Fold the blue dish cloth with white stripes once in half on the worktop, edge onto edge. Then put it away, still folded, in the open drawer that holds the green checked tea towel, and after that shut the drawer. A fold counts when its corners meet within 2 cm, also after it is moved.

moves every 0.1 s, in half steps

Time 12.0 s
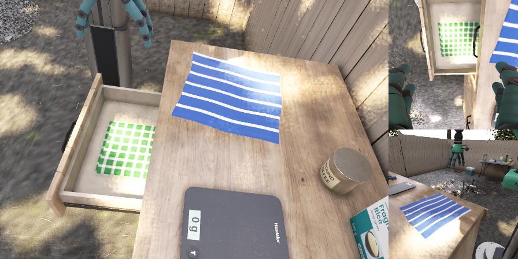C552 R471591383500600500600500495126t518426647i518574647m482574647r482426647e445490443

hold
R507502503500506500500
R517506505500514500500
R531510510500524500500
R542512512500532500500
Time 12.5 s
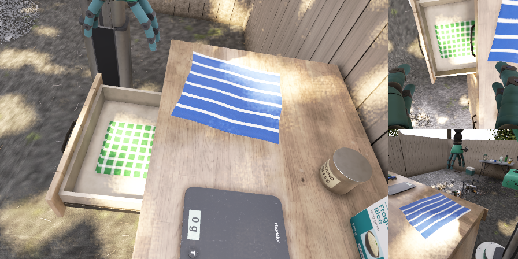C552 R475592385500600500598500482126t518426647i518574647m482574647r482426647e447490443

R546514514500536500500
R548514515500538500500
R548514515500538500500
R548514515500538500500
R550514515500538500500
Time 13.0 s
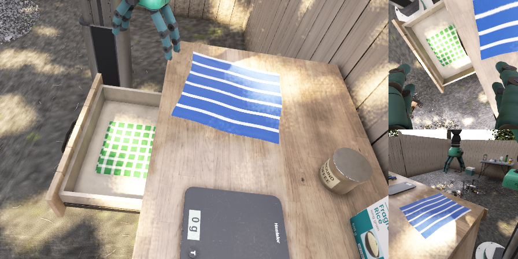C552 R488596389499600500586501450126t518426647i518574647m482574647r482426647e454493444

R548514515501538498500
R548514515501538498500
R548514515500538500500
R548514515498538499500
R548514515498538499500
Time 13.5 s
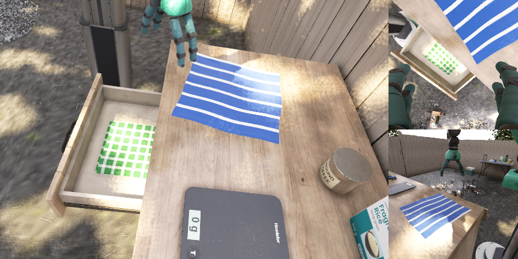C552 R501600393500600500564500423126t518426647i518574647m482574647r482426647e461496444

R548514515500538500500
R548514515500538500500
R548514515501538498500
R548512515501538498500
R548514515500538500500
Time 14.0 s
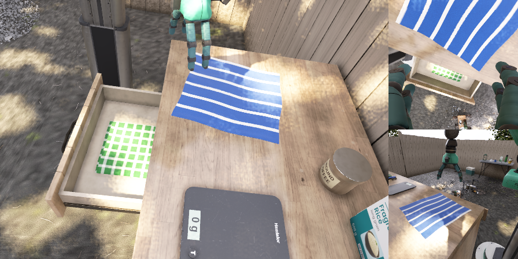C552 R513603397500600500533500406126t518426647i518574647m482574647r482426647e469501444

R548516515500538500500
R548514515500538500500
R548514515500538500500
R548514515500538500500
R548514515500538500500
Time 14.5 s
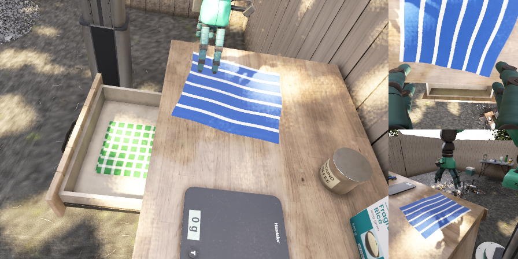C552 R525607400499600500502500400126t518426647i518574647m482574647r482426647e477507445

R542512512500534500500
R534510511499528497500
R521506506499518497500
hold
R502500501
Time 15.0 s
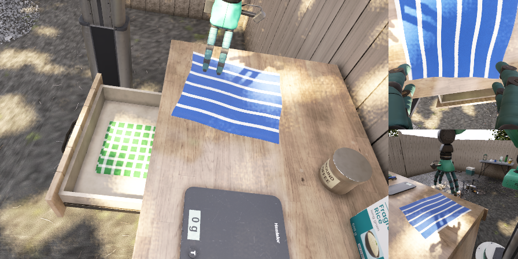C552 R532609403500600500481500402126t518426647i518574647m482574647r482426647e482510446

R500500500
hold
R500506500
R500514500
R500526500
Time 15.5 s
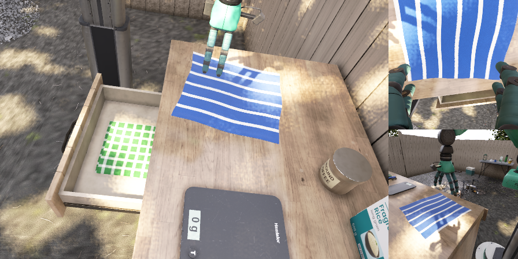C552 R533611403500600500481500402126t518426647i518574647m482574647r482426647e482511446

R500536500
R500550500
R500562500
R502568501500502500500
R502568501
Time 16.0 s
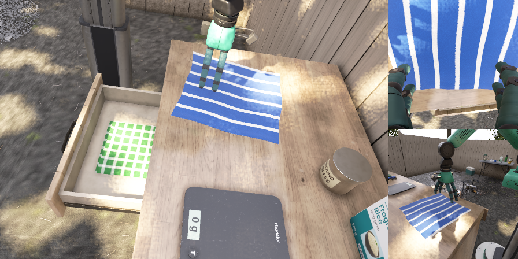C552 R533626403500600500480500402126t518426647i518574647m482574647r482426647e485518443

R500562500
R500552500500500500500
R500540500
R500528500
R500516500
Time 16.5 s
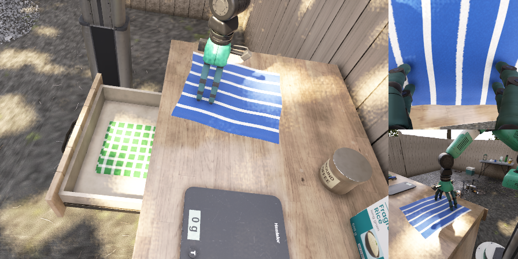C552 R533637403500600500480500402126t518426647i518574647m482574647r482426647e489525440

hold
hold
hold
hold
R500502500
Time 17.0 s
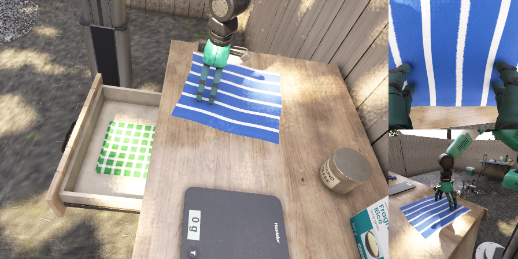C552 R533637403500600500480500402126t518426647i518574647m482574647r482426647e489526440

R500504500
R500506500
R500506500
hold
hold
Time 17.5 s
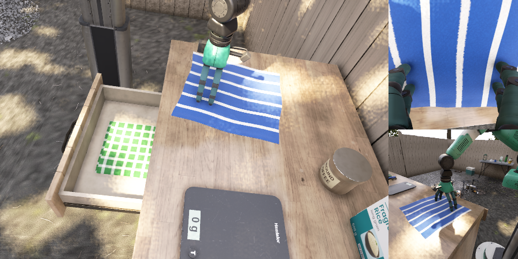C552 R533638403500600500480500402126t518426647i518574647m482574647r482426647e489526440

hold
hold
hold
R499504502
R494504504
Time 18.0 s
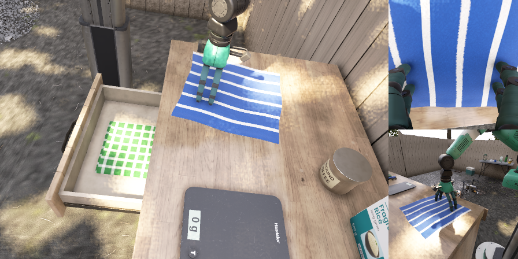C552 R533638403500600500480500402126t518426647i518574647m482574647r482426647e489526440

R484504507500498500500
R474504511502494501500
R466504517502492501500
R455504521500492500500
R447504526499490502500
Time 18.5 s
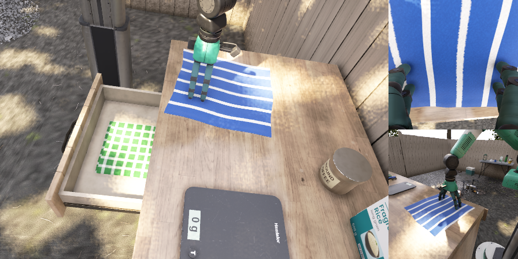C552 R525638407500600500486500401126t518426647i518574646m482574646r482426647e486521441

R443504529501490503500
R447504526502490501500
R453504522500490500500
R459504518500492500500
R470504516
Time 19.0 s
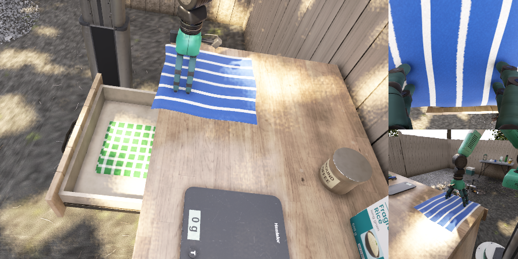C552 R513638412501600500493500400126t518426647i518574646m482574646r482426647e481514442

R479504511501496503500
hold
hold
R497504501500500500500
hold
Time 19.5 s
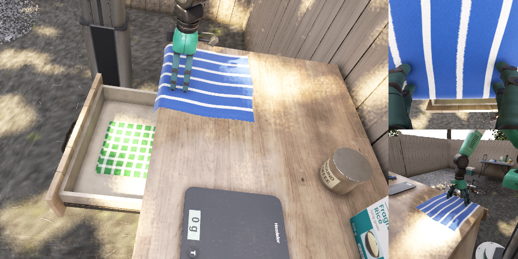C552 R511638413500600500495500400126t518426647i518574646m482574646r482426647e480513442

hold
R497490501503504497500
R494478500507506494500t500506500i500493500m500493500r500506500
R489468496511510489500t500512500i500488500m500488500r500512500
R484464492512514485500t500511500i500488500m500488500r500511500
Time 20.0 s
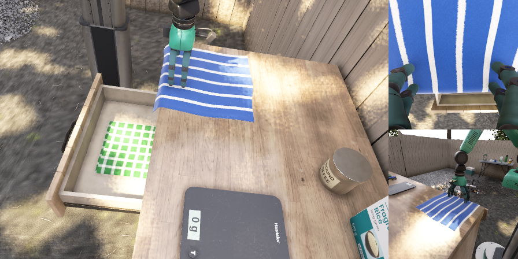C552 R509633413506600505489506401114t518435647i518565647m482565647r482435647e476510441

R480468486516518482500t500509500i500489500m500489500r500511500
R479476483519520479500t500506500i500489500m500489500r500511500
R476484478522522476500t500505500i500489500m500489500r500511500
R475488475522524476500t500505500i500489500m500489500r500511500
R473488475520524476500t500507500i500489500m500489500r500511500
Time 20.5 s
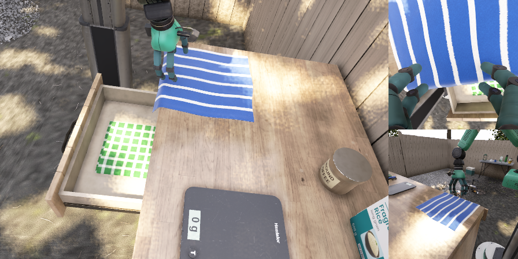C552 R504627408527594520474527407088t518445647i518549647m482549647r482451647e464507434

R475488475520522476500t500508500i500489500m500489500r500511500
R473492476522522476500t500509500i500488500m500488500r500511500
R473494475522524476500t500509500i500488500m500488500r500512500
R475496475520524476500t500509500i500490500m500490500r500511500
R475498477520522478500t500508500i500495500m500495500r500505500
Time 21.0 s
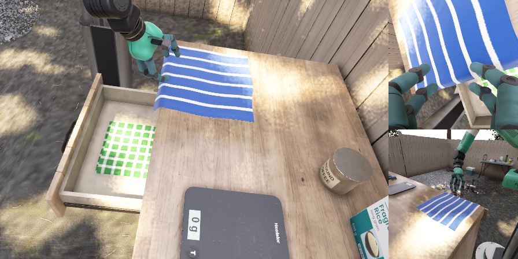C552 R498625402552581528464550422058t518459647i518532647m482533647r482467647e451511424

R475500477520522478500t500511500i500496500m500496500r500504500
R475502477522524476500t500505499i500491498m500491498r500509498
R475504477522524476500t500517495i500473491m500473491r500528491
R476506480520522478500t500505499i500495499m500495499r500505499
R476508480520522478500t500501501i500508502m500508502r500492502
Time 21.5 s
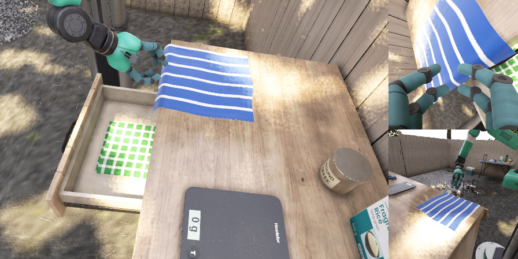C552 R492625396573562529462571441028t518473645i518517643m482517643r482483644e440519415

R476510480520522476500
R478512480520524476500
R478514480522524476500
R479516481522522476500
R481520484520522476500
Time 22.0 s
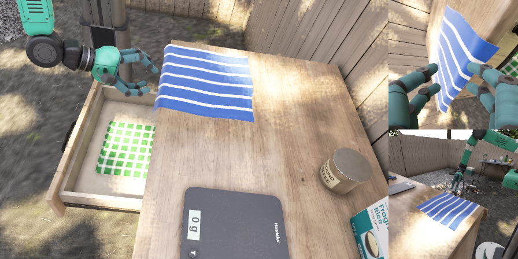C552 R487628390589540522469588464044t518470647i518529646m482529646r482470647e429532407

R481526484520524478500
R481532484520524478500
R482538486520522478500
R483544489520522476500
R485548490522524476500
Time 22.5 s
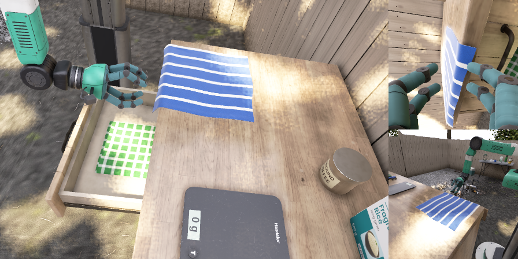C552 R483636387598519509482597485044t518470647i518529647m482530646r482470647e421551401

R486546492520524478500
R488540493516520481500
R490532494514514486500
R495518496507508492500
hold
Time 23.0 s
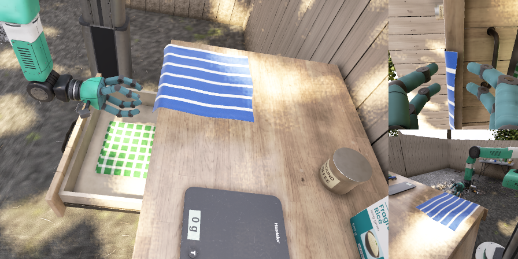C552 R480645384600504495496600500044t518470647i518529647m482530646r482470647e418567399

hold
hold
R509500499t500503499i500496499m500496499r500504499
R519500497t500507499i500490498m500490498r500511498
R529498496t500503499i500496499m500496499r500504499
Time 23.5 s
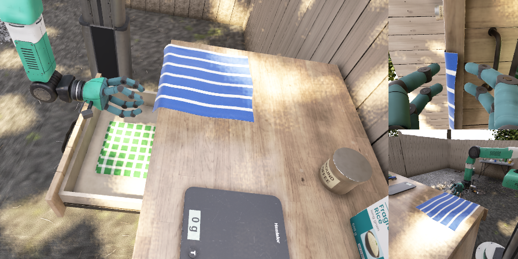C552 R482645384600504495496600500037t518473646i518526646m482526646r482474646e419568399

R538498496t500499501i500502501m500502501r500498501
R543498495
R542500497
R533500498
R522500498t500505500i500495500m500495500r500505500
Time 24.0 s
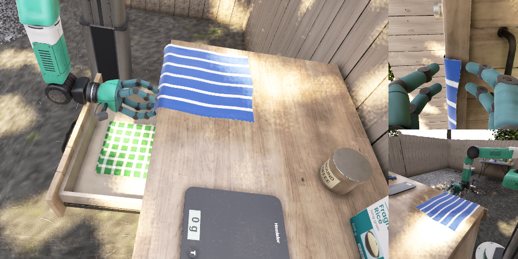C552 R492644383600504495496600500040t518472647i518527647m482528647r482473647e428567400

R512498498
R504496500t500506500i500495500m500495500r500505500
R500494500t500505500i500495500m500495500r500505500
R500494500t500505500i500495500m500495500r500505500
R500494500t500505500i500495500m500495500r500505500
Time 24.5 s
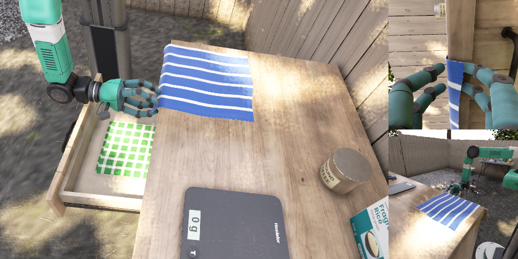C552 R493643383600504495496600500023t518481647i518520647m482520647r482481647e429566400

R500494500t500505500i500495500m500495500r500505500
R500494500t500505500i500495500m500495500r500505500
R500494500t500505500i500495500m500495500r500505500
Rt500505500i500495500m500495500r500505500
Rt500505500i500495500m500495500r500505500
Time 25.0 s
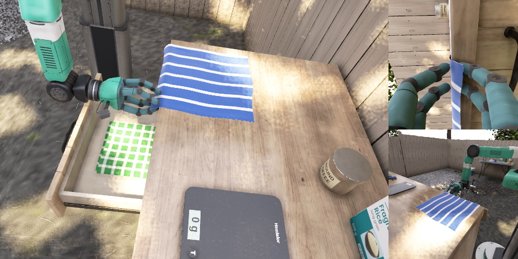C552 R493642383600504495496600500008t518489647i518513647m482513647r482488647e429565400

Rt500505500i500495500m500495500r500506500
Rt500505500i500495500m500495500r500506500
Rt500505500i500495500m500495500r500506500
Rt500506500i500494500m500495500r500506500
Rt500507499i500493499m500494499r500507499
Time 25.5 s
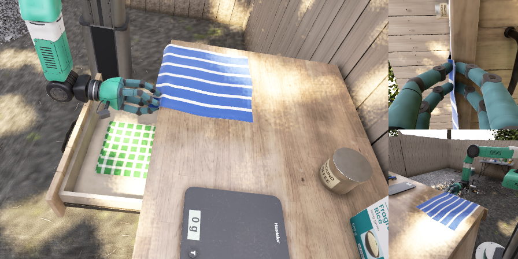C552 R493642383600504495496600500000t518493648i518509648m482509648r482493648e429565400

Rt500503499i500497499m500492499r500508499
Rt500505498i500494498m500495498r500505498
Rt500511495i500486494m500487494r500513494
Rt500516493i500479490m500480490r500521489
R504490500500500504500t500519490i500474487m500475487r500525486
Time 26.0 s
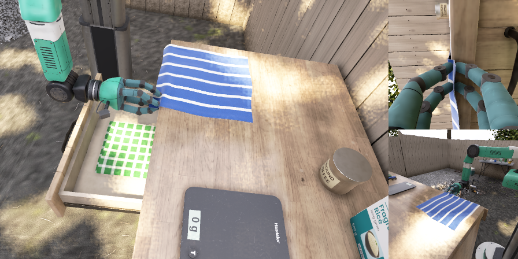C552 R493642383600504495496600500000t518494648i518509648m482508648r482493649e429565400

R507480498502500512500
R516464498500502522500i500475487
R525452497501502530500
R535440499501500535500
R532444500501500537500
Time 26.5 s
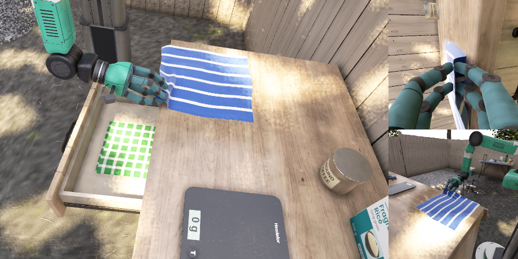C552 R498631383596528495472596501000t519494648i518509648m482508648r482493648e434544403

R532446495501502537500
R538450496502500537500
R551454496506500539500
R558460495508498540500
R563466493509498538500
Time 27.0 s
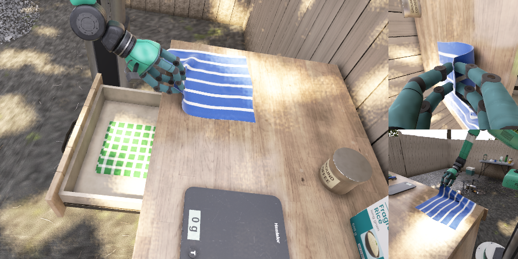C552 R510620382581559497441581505000t518494648i518509648m482508648r482494648e446518417

R569470493507500537500
R572478492507500537500
R569484493507500537500
R566494491504500538500
R563504493500500539500
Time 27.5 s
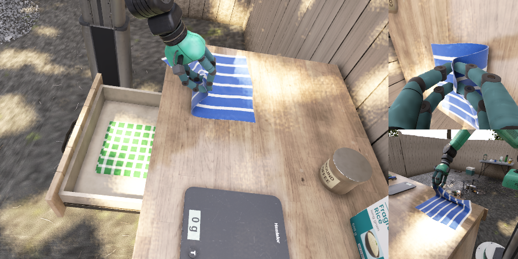C552 R528617380556583501417556507000t518494648i518509648m482508648r482494648e462514427

R562514494498500538500
R562520496496502537500
R560526496495502539500
R560532496494500538500
R556534494494500536500
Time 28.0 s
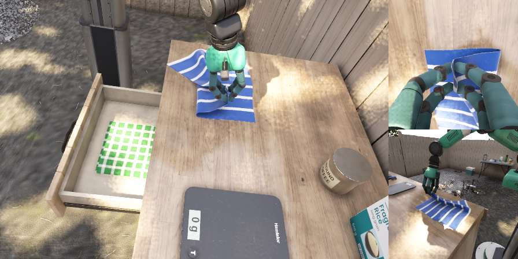C552 R543623379525597497403525505000t518494648i518509648m482508648r482494648e480527430

R550530494496500533500
R541522495496500526500
R529514496495500517500
R515506500496502509500
hold
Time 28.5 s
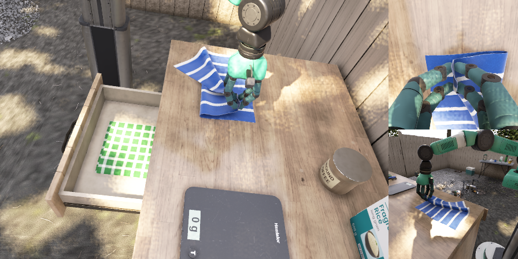C552 R550628378507600494400507505000t518494648i518509648m482508648r482494648e492549432

R501500498
hold
hold
hold
R504504500499498497500
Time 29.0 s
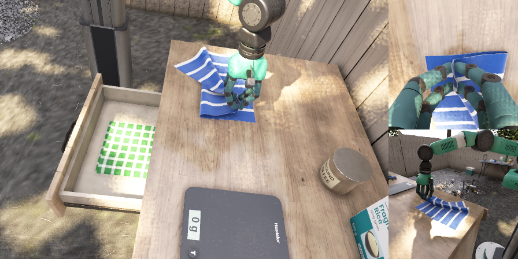C552 R551628378507600494400508505000t518494648i518509648m482508648r482494648e492549432

R512510498495498496500
R519518495493498495500
R526522495492496493500
R526524493493496491500
R524522494493496491500
